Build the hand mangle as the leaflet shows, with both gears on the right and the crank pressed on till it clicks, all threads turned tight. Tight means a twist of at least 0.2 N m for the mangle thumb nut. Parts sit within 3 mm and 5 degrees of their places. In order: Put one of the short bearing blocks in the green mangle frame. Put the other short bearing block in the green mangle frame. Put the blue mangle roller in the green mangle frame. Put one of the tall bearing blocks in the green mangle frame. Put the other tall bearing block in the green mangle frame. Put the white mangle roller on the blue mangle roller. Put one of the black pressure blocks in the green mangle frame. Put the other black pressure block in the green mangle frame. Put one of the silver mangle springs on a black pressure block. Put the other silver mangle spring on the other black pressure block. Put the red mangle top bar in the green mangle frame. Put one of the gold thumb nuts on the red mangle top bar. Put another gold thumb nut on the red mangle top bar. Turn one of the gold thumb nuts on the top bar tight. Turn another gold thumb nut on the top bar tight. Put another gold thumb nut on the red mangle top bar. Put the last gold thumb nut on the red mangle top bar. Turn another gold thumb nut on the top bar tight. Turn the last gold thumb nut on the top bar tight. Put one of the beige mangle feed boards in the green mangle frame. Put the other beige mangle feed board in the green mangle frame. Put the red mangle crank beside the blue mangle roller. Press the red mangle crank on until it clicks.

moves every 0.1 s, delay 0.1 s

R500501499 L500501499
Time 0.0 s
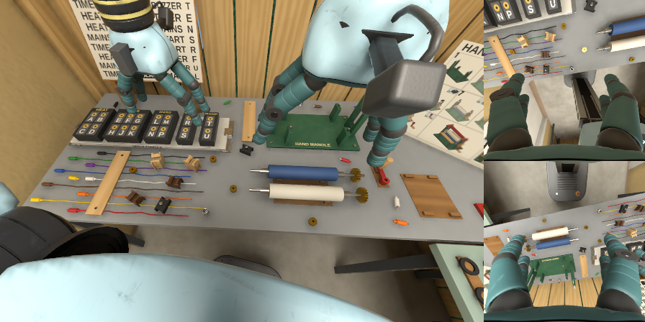C557 R524539287500600500403500523112t519434631i519566631m481566631r481434631e593500260 L466556317500600500597500477112t519566631i519434631m481434631r481566631e398516287

L501501499
L504502498499500497500
L510503497497499493500
L517505496494497487500e496504499
L524505496492496482500e495505498
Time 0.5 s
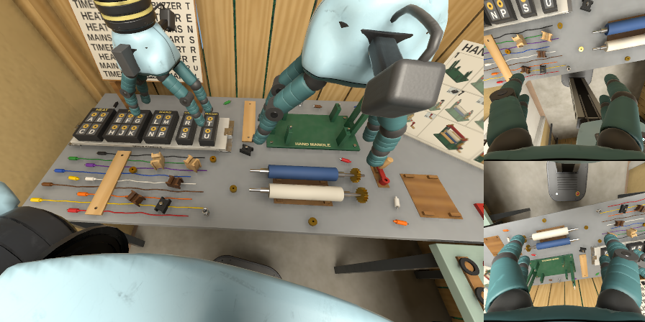C557 R523539287500600500403500523112t519434631i519566631m481566631r481434631e593500260 L469556317507600497597493479112t519566631i519434631m481434631r481566631e397517287

L532504496490493476500e494506497
L539500497488491470500e492511498
L544494500485486465500e490513497
L547486506482481460500e489516497
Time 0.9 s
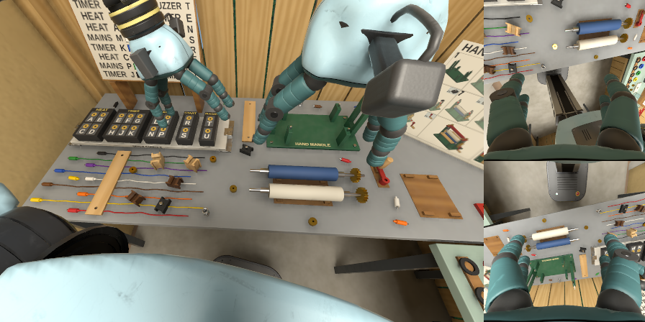C557 R523539287500600500403500523112t519434631i519566631m481566631r481434631e593500260 L482556316539591486591460491112t519566631i519434631m481434631r481566631e395519287

L548475513477474455500e487519496
L545463520466464452500e486523495
L537452525448455452500e484527494
L523447528427453455500e484530493
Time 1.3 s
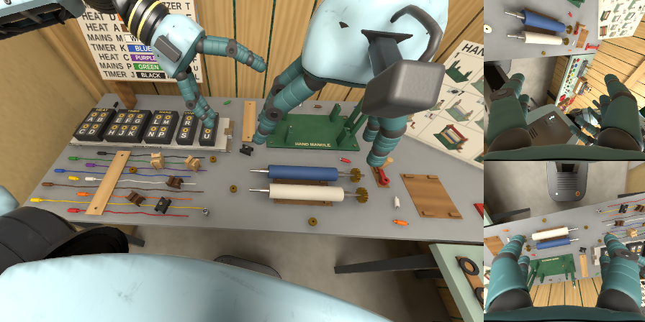C557 R523539287500600500403500523112t519434631i519566631m481566631r481434631e593500260 L499544321585551484552426543112t519566631i519434631m481434631r481566631e391526286

L508448533410456458500
L492456542398462459500
L478471554390467459500
L465492563385472458500
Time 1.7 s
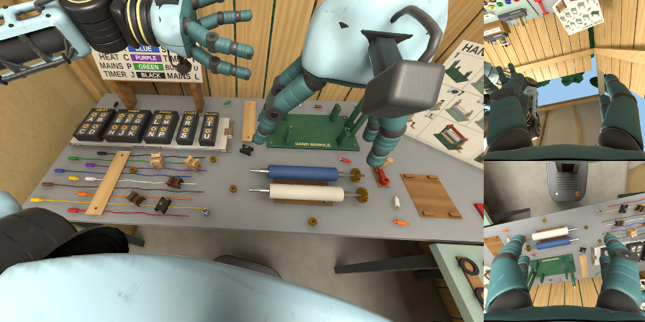C557 R523539287500600500403500523112t519434631i519566631m481566631r481434631e593500260 L500527336599494509492509599112t519566631i519434631m481434631r481566631e386536282

L455517567381475456500
L449544562379477453500
L442573555377474452500
L435595545384468458500
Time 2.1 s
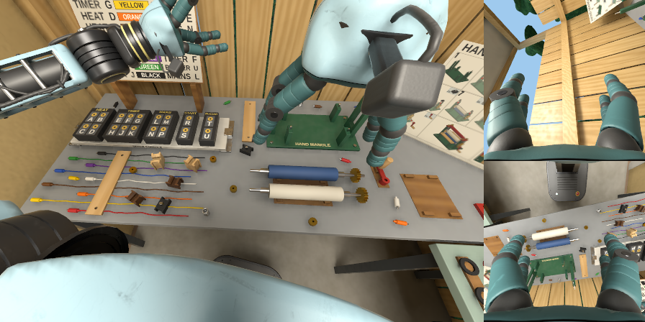C557 R523539287500600500403500523112t519434631i519566631m481566631r481434631e593500260 L483538359582490556511599502112t519566631i519434631m481434631r481566631e382546276

L427601534401462473500
L421595521420460489500
L418583507435460500500
L419572492443461505500
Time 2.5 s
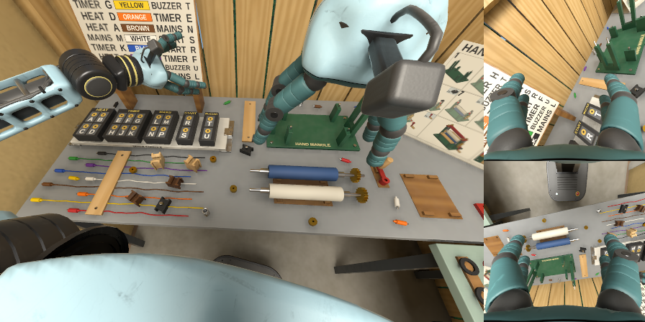C557 R524539287500600500403500523112t519434631i519566631m481566631r481434631e593500260 L456572369554544572551550430112t519566631i519434631m481434631r481566631e380550269

L421561479448462507500e499506492
L427550467452464507500e500506495
L434541459456466507500e500507495
L442531455460468507500e499503496
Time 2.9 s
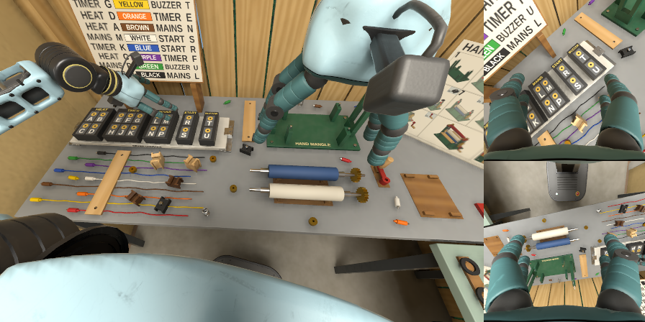C557 R523539287500600500403500523112t519434631i519566631m481566631r481434631e593500260 L430591359523584550578514439112t519566631i519434631m481434631r481566631e379552266

L450523454464471507500e500503498
L458516455468475507500
L466510459473478507500
L473505464477482506500
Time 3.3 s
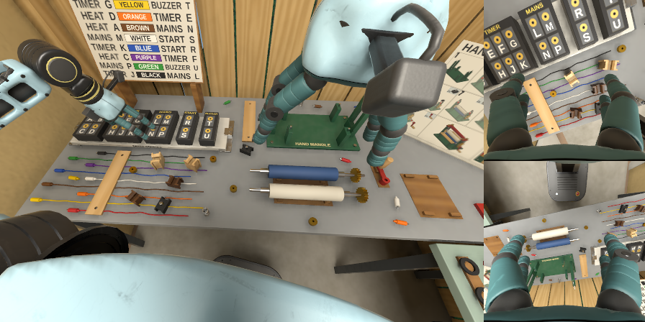C557 R524539287500600500403500523112t519434631i519566631m481566631r481434631e593500260 L414598343506598519593501463112t519566631i519434631m481434631r481566631e379554264

L479503470482486505500
L485501478487490504500
L492500486492494503500
L496500493
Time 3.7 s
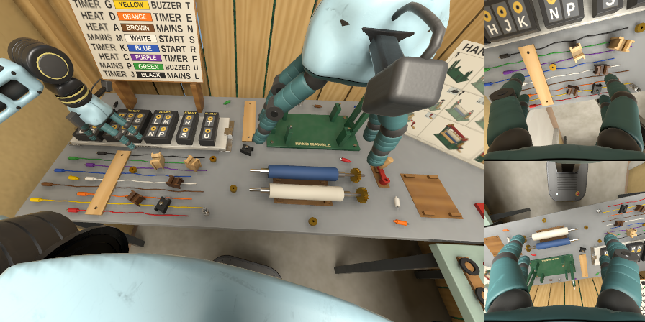C557 R523539287500600500403500523112t519434631i519566631m481566631r481434631e593500260 L408599335501600502597500477112t519566631i519434631m481434631r481566631e379554264

L499500497498499501500
hold
hold
hold
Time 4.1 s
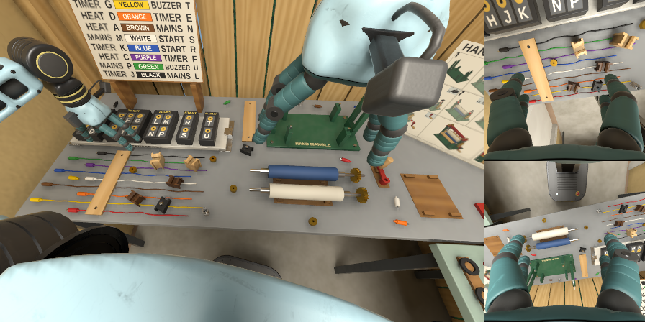C557 R523539287500600500403500523112t519434631i519566631m481566631r481434631e593500260 L408599334500600500597500478112t519566631i519434631m481434631r481566631e379553264

hold
L501501499
L501501498
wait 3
R496496503507495499500t500506500i500494500m500494500r500506500
R489497508513490498500t500512500i500488500m500488500r500512500
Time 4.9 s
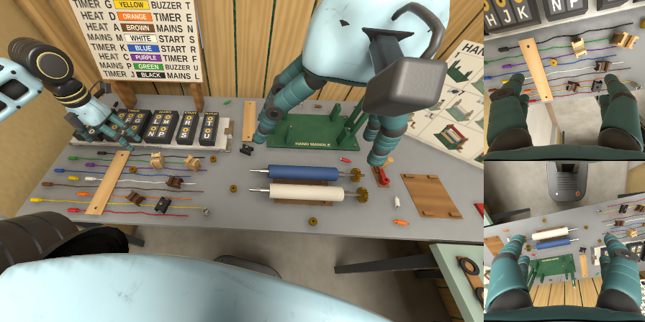C557 R523539287500600500403500523112t519434631i519566631m481566631r481434631e593500260 L408599334500600500597500477112t519566631i519434631m481434631r481566631e378553264

R480517516519486498500t500512500
R474543522520484499500t500511500i500489500m500489500r500511500e490501511 L500501499
R471563526520484500500t500511500i500489500m500489500r500511500e488505517 Le500503501
R470570527520484500500t500511500i500489500m500489500r500511500e484507520
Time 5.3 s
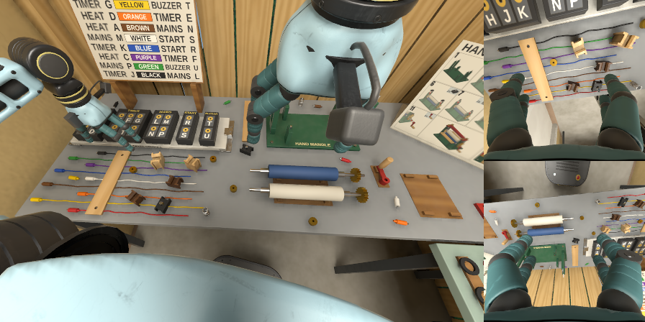C557 R517546293501598521400499507088t519449631i519553631m481553631r481447631e589500263 L408599334500600500597500477112t519566631i519434631m481434631r481566631e379554264

R470572527519485501500t500511500i500489500m500489500r500511500e480509522
R470572526519485501500t500511500i500490500m500490500r500510500
R470572526519485503500t500510500i500489500m500489500r500511500
R470572526519485504500t500505500i500490500m500490500r500510500
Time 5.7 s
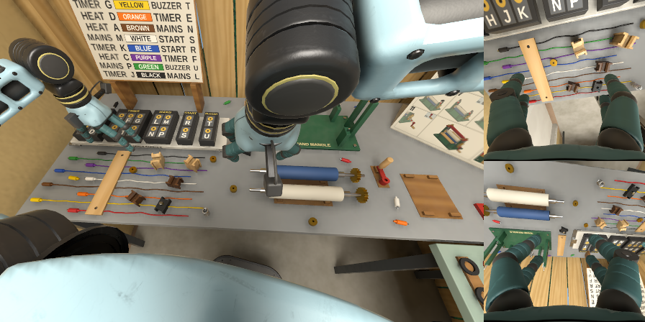C557 R506571304495591542401500489062t519462631i519540632m481540632r481460632e580503271 L408599334500600500597500477112t519566631i519434631m481434631r481566631e379555264

R471572526519485505500t500504500i500496500m500496500r500504500
R471573526519485505500i500499499m500499499r500501499
R471573526519484506500t500507498i500492498m500492498r500508498
R471571525518484506500t500501500i500499500m500499500r500501500
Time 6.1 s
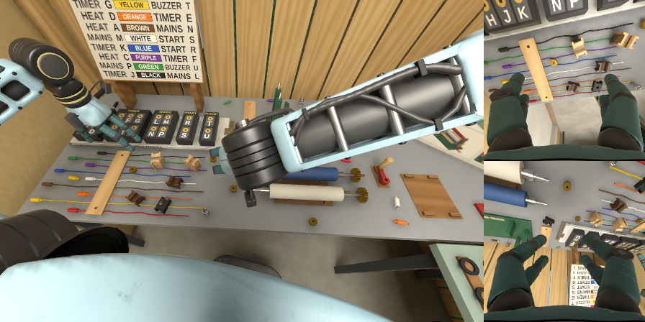C557 R495595314483579559404500472050t519468631i519534631m481534631r481466631e568513282 L408599334500600500597500477112t519566631i519434631m481434631r481566631e379555264

R474564522516486506500t500499500i500499500m500499500r500501500e473552526
R479553517513489505500
R487534509509493504500
R494517503504496502500
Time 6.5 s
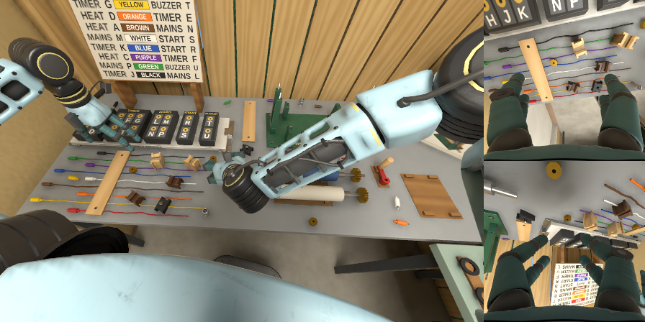C557 R486615322468566568409500458047t519468631i519532631m481532631r481468631e560529289 L408599334500600500597500477112t519566631i519434631m481434631r481566631e379555264

hold
hold
hold
hold
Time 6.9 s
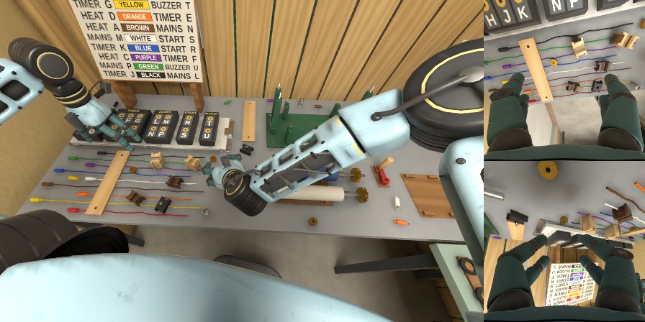C557 R485618323466564568410500456048t519468631i519532631m481532631r481468631e559531290 L408599334500600500597500478112t519566631i519434631m481434631r481566631e379554264

hold
hold
R501501498
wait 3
B500500501
B501500507
B501501518
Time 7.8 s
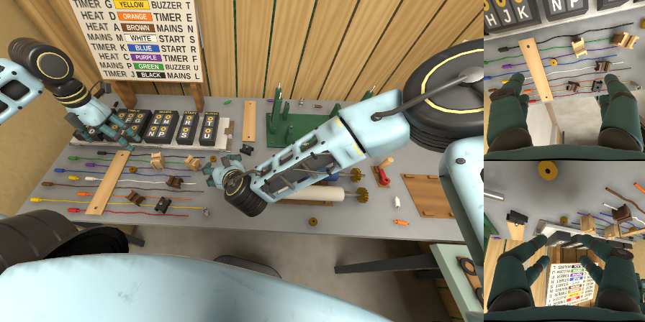C557 R485618323466564568410500456048t519468631i519532631m481532631r481468631e559531290 L408599334500600500597500477112t519566631i519434631m481434631r481566631e379555264

B502503533
B503504546
B505504557
B505504566
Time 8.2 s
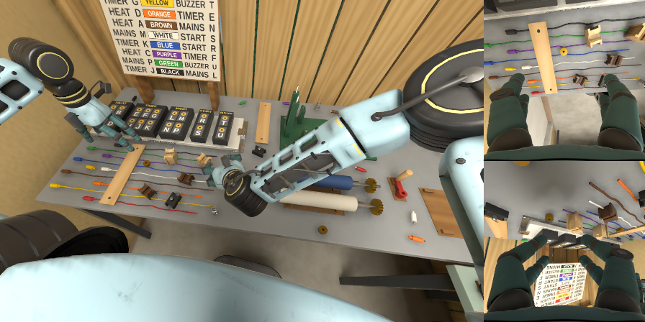C557 R485618323466565568410500456048t519468631i519532631m481532631r481468631e560531290 L408599334500600500597500478112t519566631i519434631m481434631r481566631e379555264

B506505573
B506506577
B506506578
B505506577
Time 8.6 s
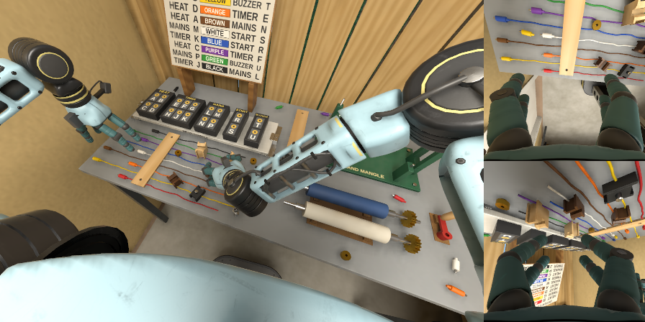C557 R485618323466565568410500456048t519468631i519532631m481532631r481468631e560531289 L408599334500600500597500478112t519566631i519434631m481434631r481566631e379555264

B505505574
B505505568
B505504559
B504504548
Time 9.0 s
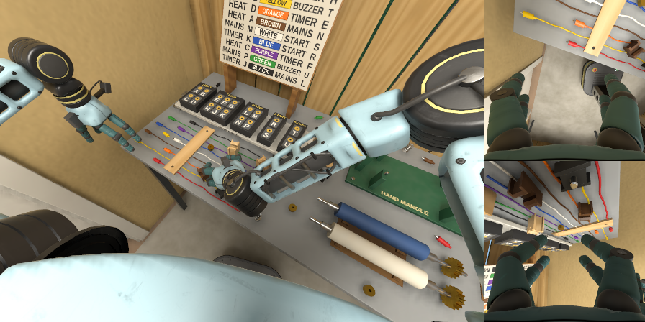C557 R485618323466565568410500456048t519468631i519532631m481532631r481468631e560531290 L408599334500600500597500478112t519566631i519434631m481434631r481566631e379555264

B503503536
B501502522
B500500509
hold
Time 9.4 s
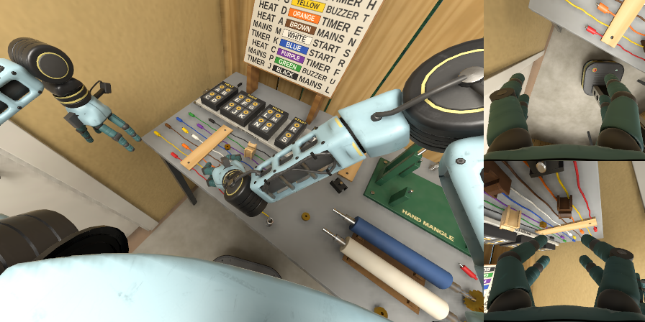C557 R485618323466565568410500456048t519468631i519532631m481532631r481468631e560531289 L408599334500600500597500478112t519566631i519434631m481434631r481566631e379555264

hold
hold
hold
hold
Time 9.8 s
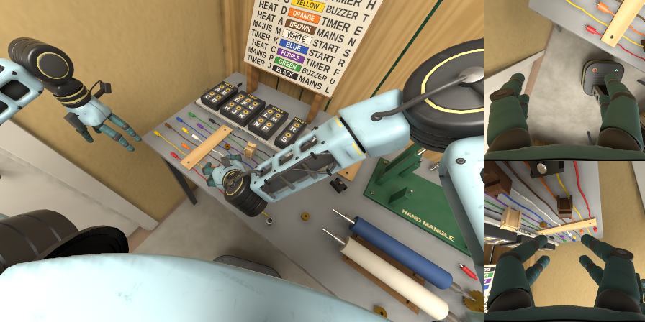C557 R485618323466565568410500456048t519468631i519532631m481532631r481468631e560531289 L408599334500600500597500478112t519566631i519434631m481434631r481566631e379554264

hold
hold
Re510512503
Re523529505
Re533546505
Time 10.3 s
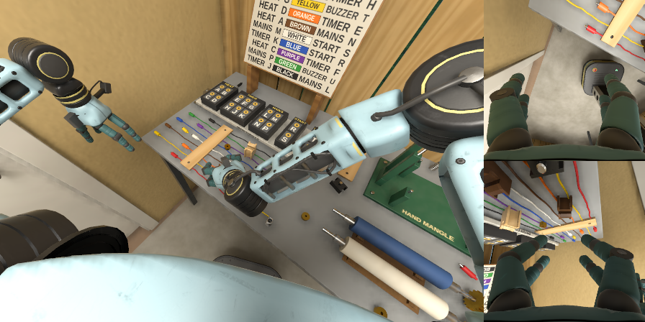C557 R485618323466565568410500455048t519468631i519532631m481532631r481468631e563534290 L408599334500600500597500477112t519566631i519434631m481434631r481566631e379555264

R501501499e536557502 Le500503499
Re535562497
Re530563492
Re523563487
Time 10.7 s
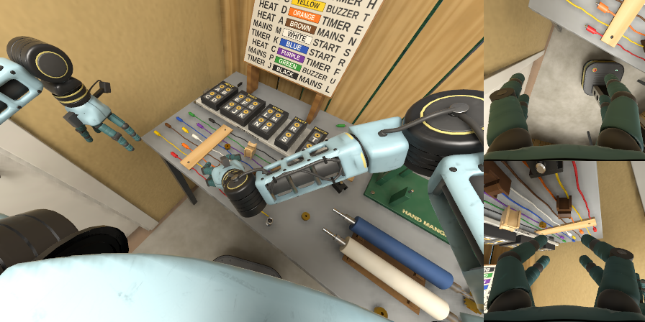C557 R484618322466565568410500456048t519468631i519532631m481532631r481468631e574554290 L408599334500600500597500477112t519566631i519434631m481434631r481566631e379555264

R501501499e519564482
Re514564477
Re508555477
hold
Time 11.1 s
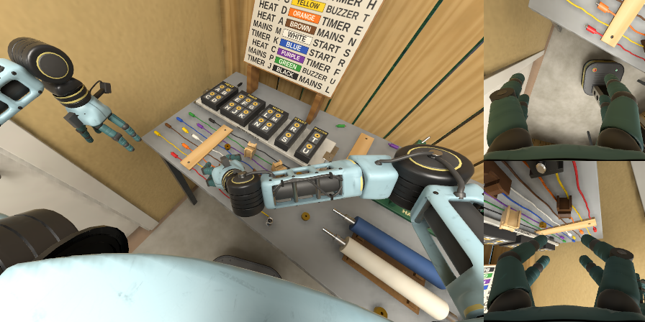C557 R485617322466565568410500455048t519468631i519532631m481532631r481468631e579575284 L408599334500600500597500478112t519566631i519434631m481434631r481566631e379555264

R501501499
hold
hold
hold
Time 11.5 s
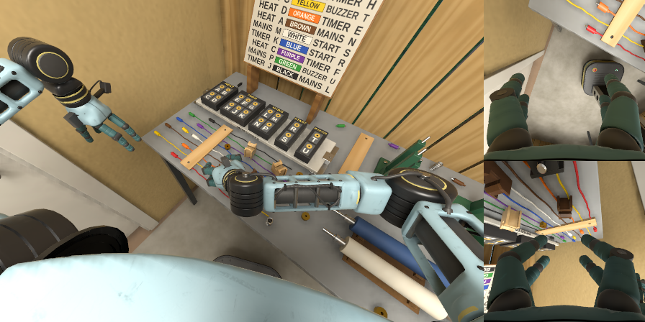C557 R485618323466565568410500456048t519468631i519532631m481532631r481468631e580578282 L408599334500600500597500478112t519566631i519434631m481434631r481566631e379555264

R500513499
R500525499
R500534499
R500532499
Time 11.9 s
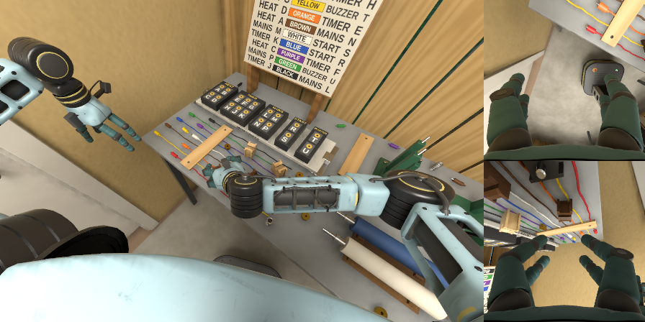C557 R485623323466564568410500456048t519468631i519532631m481532631r481468631e579581281 L408599334500600500597500477112t519566631i519434631m481434631r481566631e379555264

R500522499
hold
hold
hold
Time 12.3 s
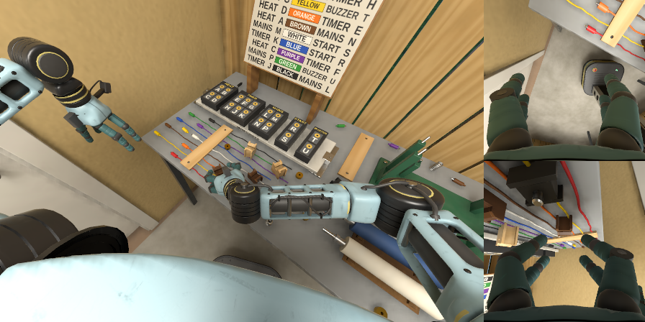C557 R484630323466564568410500456048t519468631i519532631m481532631r481468631e579584279 L408599334500600500597500477112t519566631i519434631m481434631r481566631e379555264

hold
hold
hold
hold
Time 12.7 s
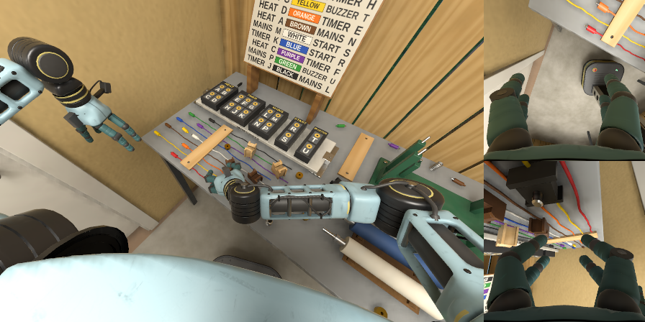C557 R484630323466565568410500456048t519468631i519532631m481532631r481468631e579584279 L408599334500600500597500478112t519566631i519434631m481434631r481566631e379555264

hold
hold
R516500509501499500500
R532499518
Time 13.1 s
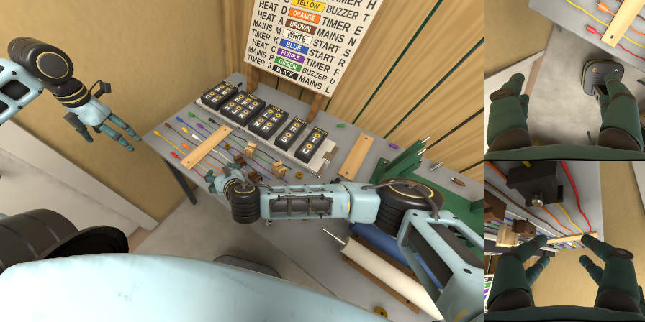C557 R485630323466564568411500455048t519468631i519532631m481532631r481468631e580583279 L408599334500600500597500478112t519566631i519434631m481434631r481566631e379555264

R543499524500498500500
R541499522500498501500
R528499515
R514500507
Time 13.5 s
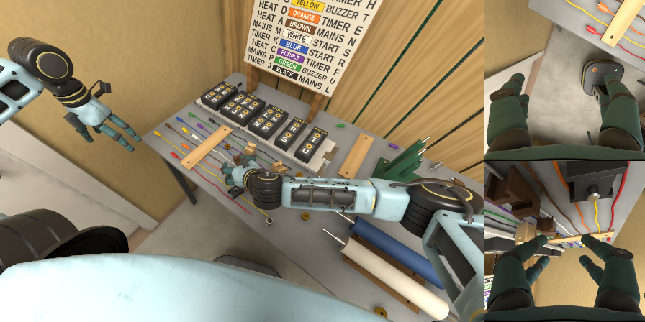C557 R498629331464564568412499453048t519468631i519532631m481532631r481468631e591579277 L408599334500600500597500478112t519566631i519434631m481434631r481566631e379555264

hold
hold
hold
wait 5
R509501502500501500500
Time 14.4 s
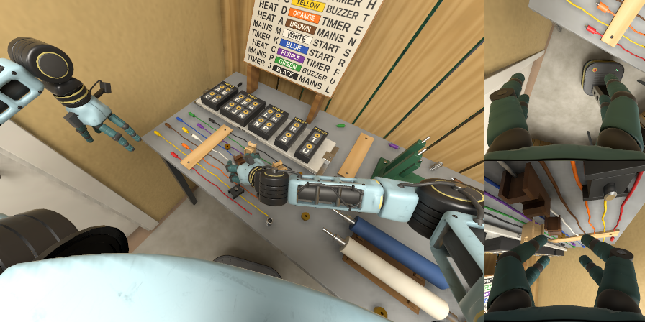C557 R499629332464564568412500453048t519468631i519532631m481532631r481468631e592578276 L408599334500600500597500477112t519566631i519434631m481434631r481566631e379555264

R517500504500503500500
R517500504
hold
hold
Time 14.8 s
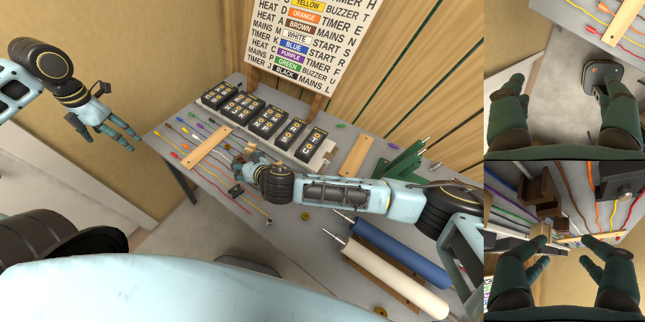C557 R504629333466564569410499456048t519468631i519532631m481532631r481468631e595578275 L408599334500600500597500477112t519566631i519434631m481434631r481566631e379555264

hold
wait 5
R498507508500499499500
R495514517500497499500
R492520523
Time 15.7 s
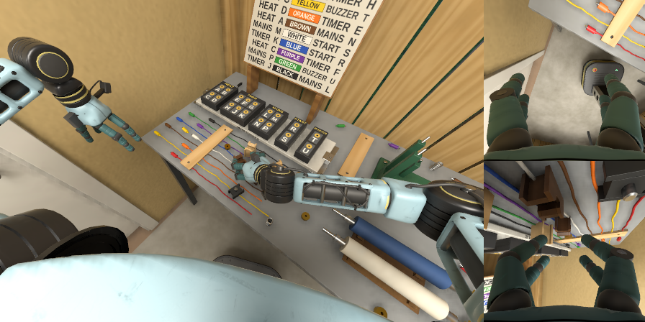C557 R503631336465564568411500455048t519468631i519532631m481532631r481468631e593578276 L408599334500600500597500477112t519566631i519434631m481434631r481566631e379555264

R490521523500497500500
R491519519
R493515515
R496510508500500500500
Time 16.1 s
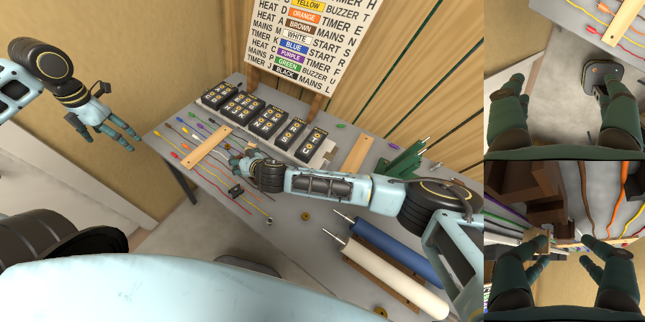C557 R500637343464564567412500452048t519468631i519532631m481532631r481468631e588580278 L408599334500600500597500477112t519566631i519434631m481434631r481566631e379555264

R498505503
hold
Rt500505500i500495500m500495500r500505500
hold
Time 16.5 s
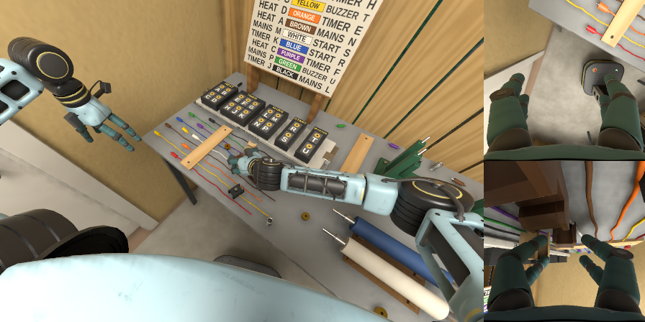C557 R499638344464565567412500453047t519469631i519532631m481532631r481469631e586580278 L408599334500600500597500478112t519566631i519434631m481434631r481566631e379555264

Rt500505500i500495500m500495500r500505500
Rt500505500i500495500m500495500r500505500
Rt500505500i500495500m500495500r500505500
Rt500505500i500495500m500495500r500505500
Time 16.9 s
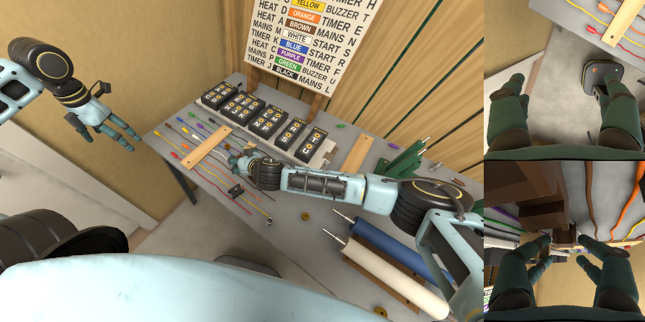C557 R499638344464565567412500453034t519475631i519525631m481525631r481474631e586580278 L408599334500600500597500477112t519566631i519434631m481434631r481566631e379555264

Rt500505500i500495500m500495500r500505500
Rt500505500i500495500m500495500r500505500
Rt500500499i500500499m500495500r500505500
Rt500499500i500500499m500495500r500505500
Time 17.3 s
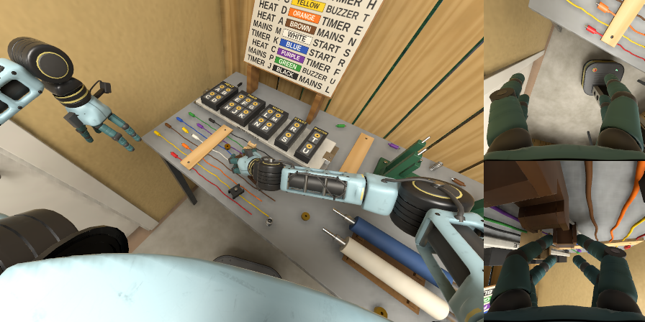C557 R499638344464565567412500452029t519478632i519524632m481520631r481480631e586580278 L408599334500600500597500477112t519566631i519434631m481434631r481566631e379555264

Rm500495500r500505500
Rm500495500r500505500
Ri500501500m500495500r500505500
Rm500495500r500505500
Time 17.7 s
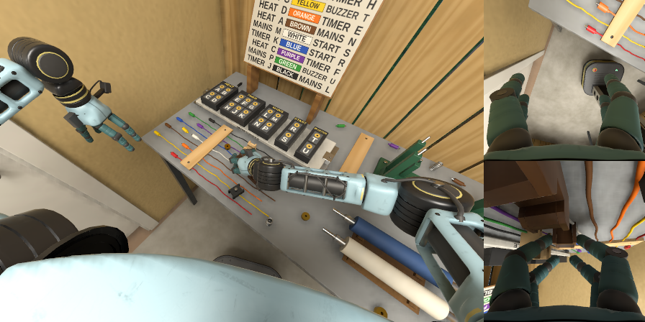C557 R499638344464565567412500453031t519477632i519524631m481514631r481486631e586580278 L408599334500600500597500477112t519566631i519434631m481434631r481566631e379555264

Rm500495500r500505500
Rm500495500r500505500
Rm500495500r500505500
Rm500495500r500505500
